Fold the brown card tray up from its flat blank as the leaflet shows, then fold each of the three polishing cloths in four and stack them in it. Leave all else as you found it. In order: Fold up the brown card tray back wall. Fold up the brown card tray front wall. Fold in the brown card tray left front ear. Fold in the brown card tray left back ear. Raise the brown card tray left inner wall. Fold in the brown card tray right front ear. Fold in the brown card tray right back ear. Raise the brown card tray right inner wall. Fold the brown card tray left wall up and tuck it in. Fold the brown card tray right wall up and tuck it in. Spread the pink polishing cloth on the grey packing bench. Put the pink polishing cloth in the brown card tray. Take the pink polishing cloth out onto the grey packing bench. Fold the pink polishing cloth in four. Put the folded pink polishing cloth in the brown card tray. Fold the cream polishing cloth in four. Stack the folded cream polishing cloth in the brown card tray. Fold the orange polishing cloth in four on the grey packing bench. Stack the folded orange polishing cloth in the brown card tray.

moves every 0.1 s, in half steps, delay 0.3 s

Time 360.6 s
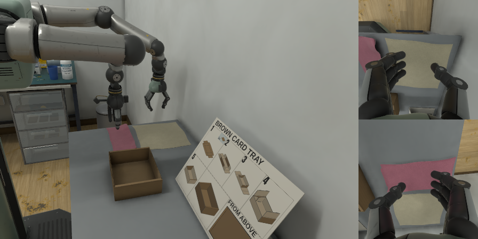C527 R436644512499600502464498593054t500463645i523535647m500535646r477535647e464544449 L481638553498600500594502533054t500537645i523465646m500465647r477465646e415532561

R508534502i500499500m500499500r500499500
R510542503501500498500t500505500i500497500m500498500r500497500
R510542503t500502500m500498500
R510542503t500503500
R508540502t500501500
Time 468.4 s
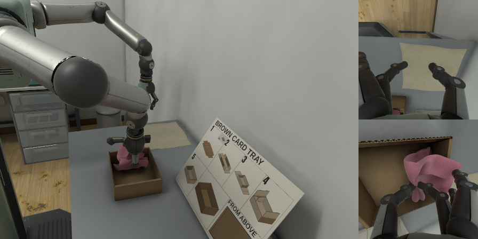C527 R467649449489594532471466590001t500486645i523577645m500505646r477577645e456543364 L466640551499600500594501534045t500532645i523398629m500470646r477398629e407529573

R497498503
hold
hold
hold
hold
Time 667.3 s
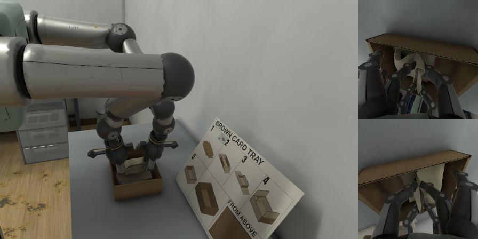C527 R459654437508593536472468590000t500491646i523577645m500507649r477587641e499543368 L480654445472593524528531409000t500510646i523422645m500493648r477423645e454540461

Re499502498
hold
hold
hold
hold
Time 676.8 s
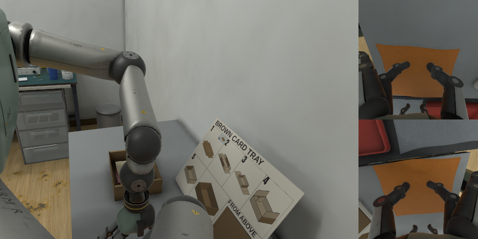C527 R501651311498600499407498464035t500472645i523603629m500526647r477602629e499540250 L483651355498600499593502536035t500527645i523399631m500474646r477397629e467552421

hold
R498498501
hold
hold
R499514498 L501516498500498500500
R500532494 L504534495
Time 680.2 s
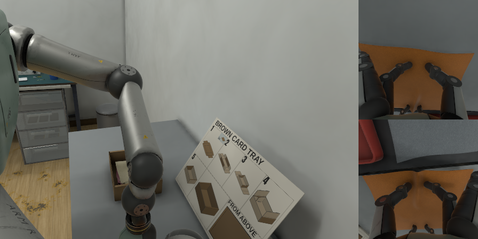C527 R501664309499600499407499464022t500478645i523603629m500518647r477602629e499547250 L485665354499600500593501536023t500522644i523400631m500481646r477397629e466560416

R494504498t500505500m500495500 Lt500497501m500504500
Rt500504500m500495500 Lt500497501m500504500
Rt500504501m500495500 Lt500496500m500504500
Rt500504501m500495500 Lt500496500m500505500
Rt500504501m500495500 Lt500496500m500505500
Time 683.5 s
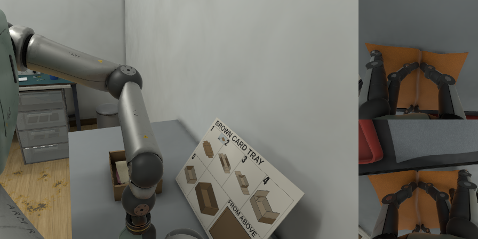C527 R501664309498600499407498464000t500488645i523587641m500506647r477578645e499547250 L485664354498600499593502536000t500512645i523416643m500495647r477411640e466560416

R498450501 L498452501
R498448501 L498448501
R498448501 L498448501e507456504
R498448501 L497448503e508446502
R498450501 L496450501e506452502
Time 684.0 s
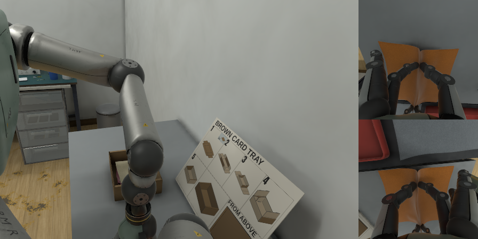C527 R501652309498600499407498464000t500488645i523587641m500506647r477577645e497543247 L485653354498600499593502536000t500512645i523416643m500495647r477411640e467554419

R498450501 L496450501e507454498
R498448501e494482492 L496448501500498500500e504446499
R498448499500498500500 L496448501e503436497
R499448502 L495448503e499436496
R496446501498496499500 L492446500500498500500e498450499
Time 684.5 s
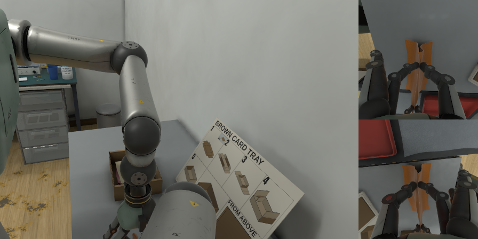C527 R501640309498600499407498464000t500488645i523587641m500506647r477577645e494538243 L485641354498600499593502537000t500512645i523416643m500495647r477411640e469540420

R496440501498496499500 L488440499500496500500e496448501
R494438498500496500500 L486438498499494502500e493440496
R494436498500494500500e490470491 L484436498502494501500e492444498
R492436498500494500500e493460496 L485438496502494501500e488440490
R494440498500494500500e492464498 L486442498e487440494
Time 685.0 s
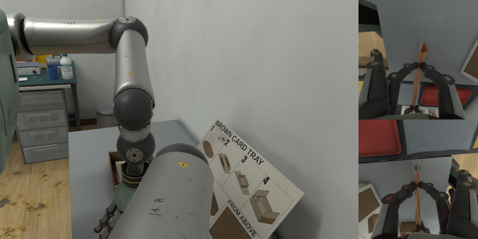C527 R501625309498600499408498461000t500488645i523587641m500506647r477577645e492532241 L484625353498600499592502539000t500511645i523416643m500495647r477411640e468523420

R496464499 L490464499500498500500e492466498
R498488501 L494486500e498492499
hold
hold
hold
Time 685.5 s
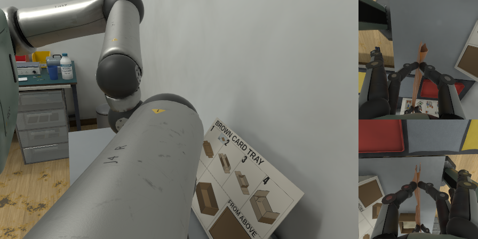C527 R500612309498600500410499457000t500488645i523587641m500506647r477577645e490526240 L481612352498600499590502543000t500511645i523416643m500495647r477411640e466513419

hold
hold
hold
hold
hold
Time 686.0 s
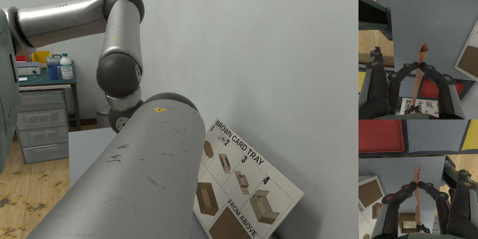C527 R500612309498600500410498457000t500488645i523587641m500506647r477577645e490526240 L481612352498600499590502543000t500511645i523416643m500495647r477411640e466512419

hold
hold
hold
hold
hold
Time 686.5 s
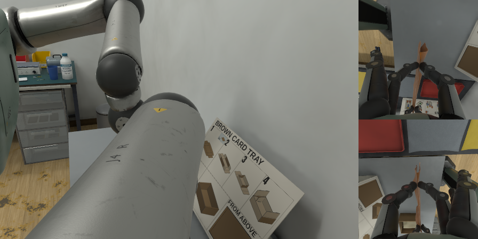C527 R500612309498600500410498457000t500488645i523587641m500506647r477577645e490526240 L481612352498600499590502543000t500511645i523416643m500495647r477411640e466513419

hold
hold
hold
hold
hold
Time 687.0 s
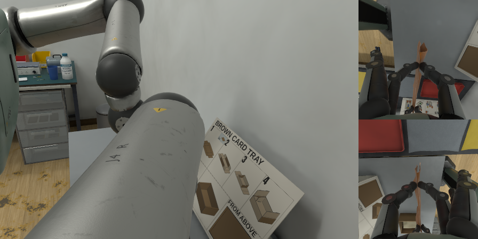C527 R500612309498600500410498457000t500488645i523587641m500506647r477577645e490526240 L481612352498600499590502543000t500511645i523416643m500495647r477411640e466513419

hold
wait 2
B500501500
B500506500
B500513500
R495496503498500499500 B500520500
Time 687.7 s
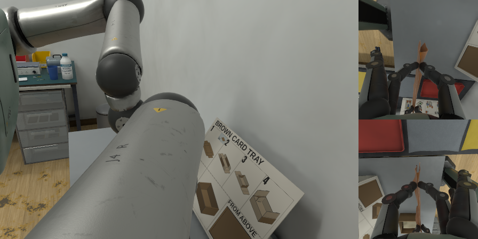C527 R500612309498600500410498457000t500488645i523587641m500506647r477577645e490526240 L481612352498600499590502543000t500511645i523416643m500495647r477411640e466513419

B500527500
B501533500
B501539499
R498498501 B500544499
B500551500
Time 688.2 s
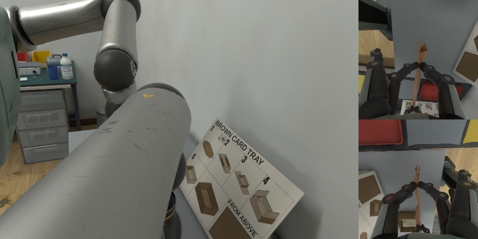C527 R495612319498600499410498457000t500488645i523587641m500506647r477577645e486525251 L476612363498600499590502543000t500511645i523416643m500495647r477411640e461512430

B501556500
B501559500
B500564500
B500566500
B501569499
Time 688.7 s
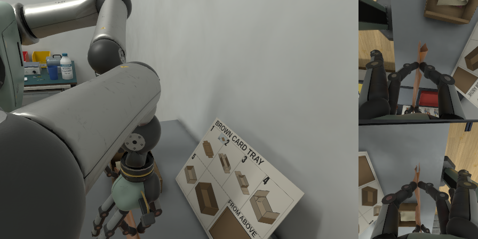C527 R484612345498600499410498458000t500488645i523587641m500506647r477577645e474525277 L465612388498600499591502542000t500511645i523416643m500495647r477411640e450512456

B501571499
B500573500
B500573500
B501573500
B501573500
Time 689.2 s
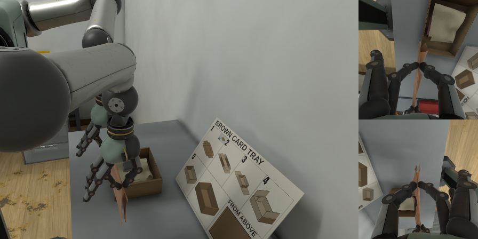C527 R469612379498600499409498458000t500488645i523587641m500506647r477577645e459526311 L450612422498600499591502542000t500511645i523416643m500495647r477411640e435513490

B500571500
B500569499
B501567499
B501564500
B501560500
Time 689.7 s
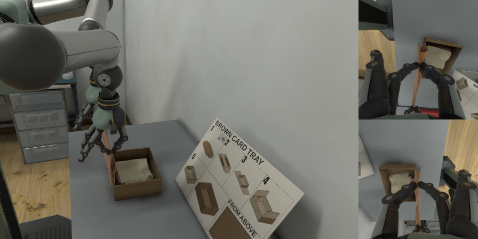C527 R454612415498600499409498458000t500488645i523587641m500506647r477577645e443526346 L435612458498600499591502542000t500511645i523416643m500495647r477411640e420513525

B500556500
B500551500
B500546500
B501541499
B501534500
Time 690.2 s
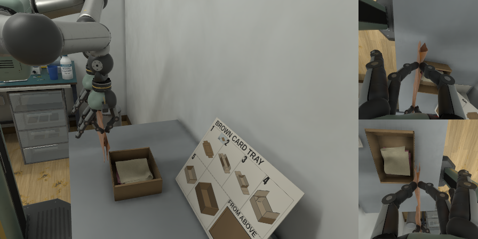C527 R440612446498600499409498458000t500488645i523587641m500506647r477577645e431526375 L421612490498600499591502542000t500511645i523416643m500495647r477411640e408513554

B500528500
B500521500
B500515500
B500508500
hold
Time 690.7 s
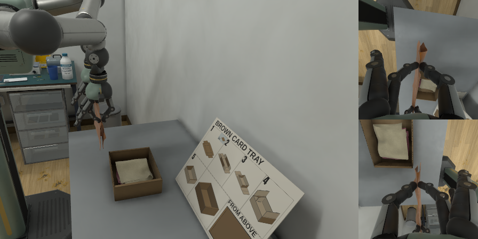C527 R434612460498600499409498458000t500488645i523587641m500506647r477577645e424526391 L415612504498600499591502542000t500511645i523416643m500495647r477411640e401513570

hold
hold
R481506524 L481506522
R466512547e538476542 L465514544
R462516556500500500500e543468555 L460516555
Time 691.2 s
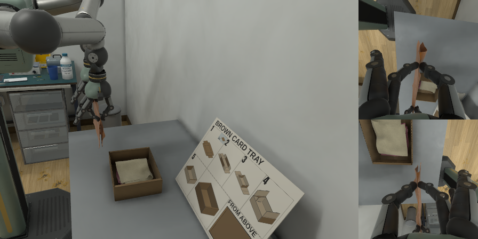C527 R434612461498600499409498458000t500488645i523587641m500506647r477577645e423526393 L415612505498600499591502542000t500511645i523416643m500495647r477411640e400513572

R462518554e542482557 L461518551499502502500
R467522545e539510552 L465522542499502502500
R470526540e537520552 L471526538
R473528538 L475528537
R472530540 L472530540
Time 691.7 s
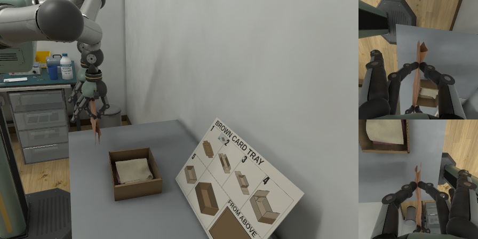C527 R425617474498600499409498458000t500488645i523587641m500506647r477577645e434522407 L406618517498600499591503541000t500511645i523416643m500495647r477411640e399515584

R472528542 L472530542
R474526541 L474528541
R479524530 L481524530
R487520517500502500500 L487520517
R491518510 L489516509
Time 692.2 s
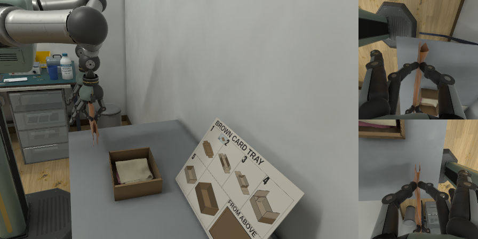C527 R418626486498600499409498458000t500488645i523587641m500506647r477577645e444525423 L399627528497600499591503541000t500511645i523416643m500495647r477411640e397520593

R490518507 L489516509
R492514506 L493516509
R496510505 L496512505
R499510502 L499510502
R500510500 L499510502
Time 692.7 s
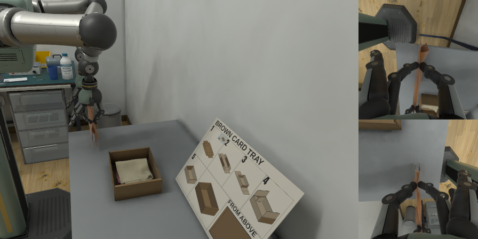C527 R416631488498600499409498459000t500488645i523587641m500506647r477577645e446529429 L397631531497600499591503541000t500511645i523416643m500495647r477411640e397524595

R501510502 L501510502
R503512503 L503512503
R505512504 L505512504
R505512505 L505512505
R510512507 L510512507
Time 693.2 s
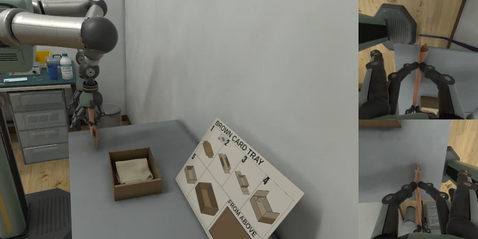C527 R417634489498600499409498459000t500488645i523587641m500506647r477577645e447531430 L398634531497600499591503541000t500511645i523416643m500495647r477411640e397526595

R516512509499500502500 L516512509498500499500
R520512510 L518512509498500501500
R520512512499500502500 L520514512
R522514512499500504500 L522514512499500504500e499504504
R525516513496500505500 L525516513496500505500
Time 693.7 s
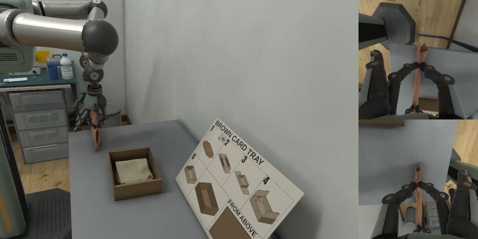C527 R421638490497600499409497459000t500488645i523587641m500506647r477577645e447534430 L402638533497600498591503541000t500511645i523416643m500495647r477411640e397528597

R527518516496500505500 L527518514496500505500
R527518516498500506500 L529518516496500505500
R527518514498500506500 L527518514496500507500
R529520514496500507500 L528520512496500507500
R527520516496500507500 L527522514496500507500
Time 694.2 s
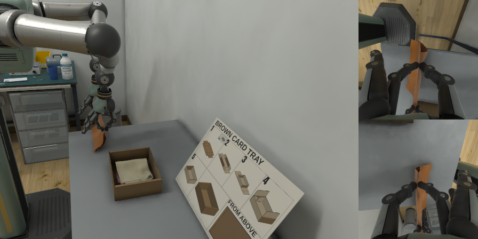C527 R429643494492600497409491459000t500488645i523587641m500506647r477577645e448536433 L410643537492600496591509541000t500511645i523416643m500495647r477411640e396531598

R527520516496500507500 L529522516496500507500
R525522515495500509500 L527522514495500509500
R525522513495500509500 L524522511495500509500
R523522513495500509500 L524522511495500509500
R524522511495500509500 L523522513495500509500
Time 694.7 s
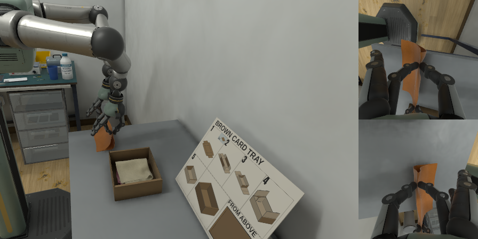C527 R437649497484598493410482459000t500488645i523587641m500506647r477577645e449539440 L418649540484598492590518541000t500511645i523416643m500495647r477411640e397536597

R522522510495500509500 L522520512495500509500
R518520511495500509500 L518520509495500509500
R516518509496500507500 L516520509498500508500
R516518509496500507500 L516518509498500508500
R514516508496500505500 L514516508496500507500
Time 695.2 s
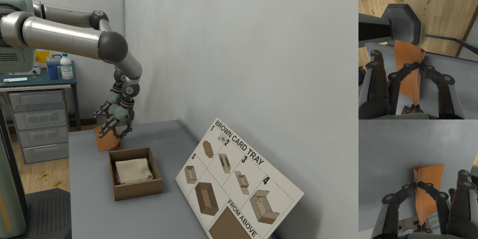C527 R443655500475596489412472460000t500488645i523587641m500506647r477577645e450543448 L424655543475596488587528540000t500511645i523416643m500495647r477411640e398541593

R512512508498500506500 L512514508496500505500
R510510507498500506500 L512512508496500505500
R511510505496500505500 L509510507
R505506504 L505506504499500502500
hold
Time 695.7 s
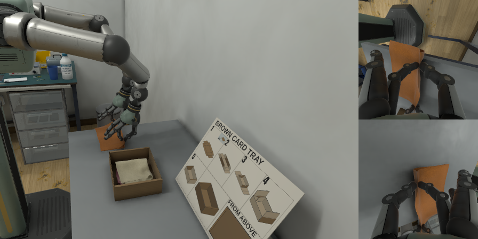C527 R447660502468594486415466461000t500488645i523587641m500506647r477577645e450547456 L428660545468594486585535539000t500511645i523416643m500495647r477411640e400546587

hold
L496496501500500500500
hold
L498498501
hold
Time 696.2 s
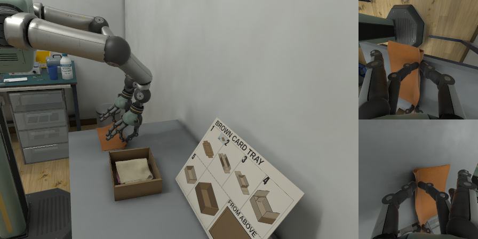C527 R448661502467593485415464461000t500488645i523587641m500506647r477577645e450548458 L429661545467593485585536538000t500511645i523416643m500495647r477411640e400547586

hold
R498498501
hold
L496498501
L495498503
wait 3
R499500502 L503500503
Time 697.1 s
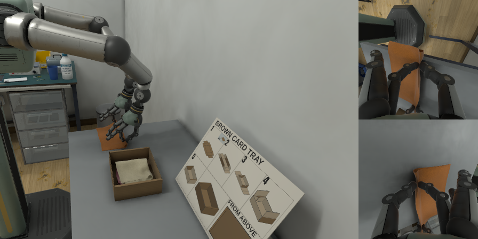C527 R448661502467593485415464461000t500488645i523587641m500506647r477577645e450548458 L429661545467593485585536538000t500511645i523416643m500495647r477411640e400547586

R503502503r500501500 L507502506t500493497i500495497m500512494
R503500503t500504498i500504497m500493496r500507497 L507502506t500498498m500506496r500496497
R503498503t500495499i500508495m500506498r500514492 L505500504t500506500i500490493m500493499r500491493
R503498503t500489499i500514489m500515499r500518489 L503498503t500512500i500487490m500484500r500492494
R505498504t500487500i500513490m500517500r500515491 L503498505t500513501m500483501r500492494
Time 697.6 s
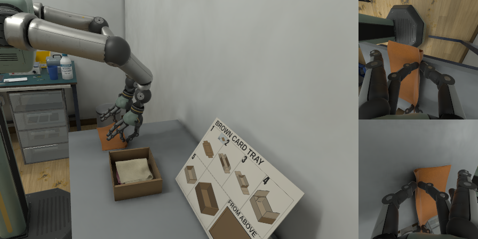C527 R449661503467593485415464461000t500488645i523587641m500506647r477579644e450548459 L431661546467593485585536538000t500511645i523414642m500495647r477411640e400547585

R503498503t500490500m500513501r500511492 L503498505t500509501m500487501r500492493
R503498503t500495500r500508494 L503498503i500493494m500494500r500494495
R503498503 L503498503
R503496503t500498500m500501500 L503496503t500501500r500497497e500512494
R503484503501500498500t500497500m500503500 L501486502501500498500t500503500m500497500r500499499
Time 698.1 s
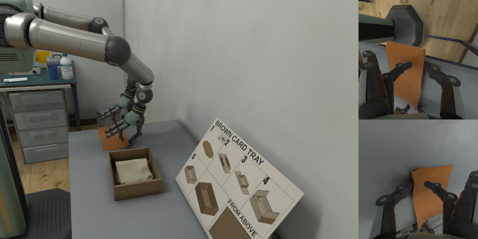C527 R451661504467593485415464461027t500477645i523602629m500522647r477599633e450548460 L432661547467593485585536538027t500523645i523406637m500478647r477400631e400548583

R501472502502500494500 L499474502502500494500r500499499
R499466502504500493500 L499466504502500492500i500495496r500498498
R498466501504500493500t500498500 L497464503504500493500m500499500
R496458501505500489500t500495500m500504500 L496458501505500489500t500504500m500497500
R492452498506500485500t500494500m500505500 L492452498506500485500t500506500i500496497m500495500
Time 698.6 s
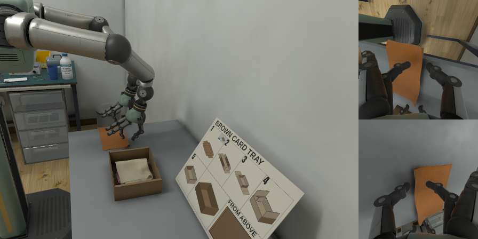C527 R452657504470595487414467461033t500474645i523603629m500525647r477602630e450545458 L434657547470594486586533539033t500526645i523405636m500475647r477399631e400545587

R490448497507500483500m500505500 L488448497507500483500i500496497m500495500
R488446497507500483500e500464463 L487448496507500483500i500496497
R488448497507500483500e497464466 L487448496509500484500i500496496
R490452497506500485500e496472468 L488452497508500486500i500497497
R492470498505500491500e497484481 L492470498505500491500
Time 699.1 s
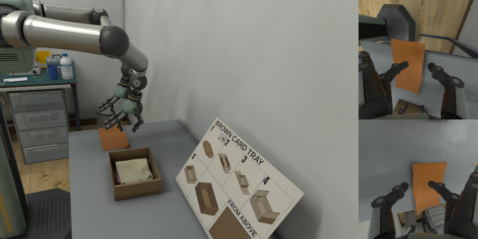C527 R451644504483598492411481459044t500468645i523603629m500530647r477602630e450536447 L432645547483598492590519540043t500531645i523401632m500470647r477399631e397535596

hold
R498500501
hold
L498498501
hold
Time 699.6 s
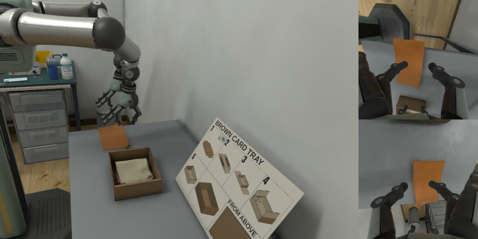C527 R450638503490599496409489459045t500468645i523603629m500530647r477602630e450532442 L432638546490599496591511541044t500532645i523398629m500470647r477399631e396529598

hold
hold
B500501500
B500508500
B501520500
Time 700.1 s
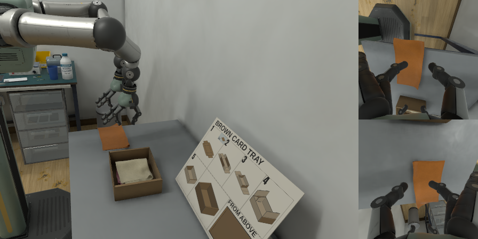C527 R450638503490599496409489459045t500468645i523603629m500530647r477602630e450532442 L431638546490599496591511541044t500532645i523398629m500470647r477399631e396529598

B501533500
B502545501
B502555501
B503560501
B502562500
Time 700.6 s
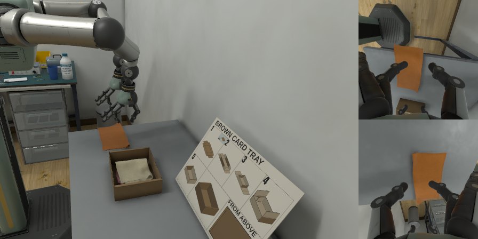C527 R446638515490599496410489459045t500468645i523603629m500530647r477602630e445532455 L427638558490599496591511541044t500532645i523398629m500470647r477399631e391529611

B502561500
B502555500
B502546501
B502536501
B501523501
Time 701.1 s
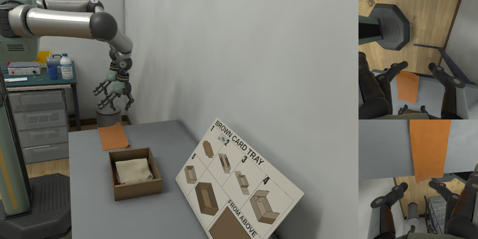C527 R433638546490599495410489459045t500468645i523603629m500530647r477602630e433532484 L414638589490599495591511541044t500532645i523398629m500470647r477399631e379529640

B500510500
hold
hold
hold
hold
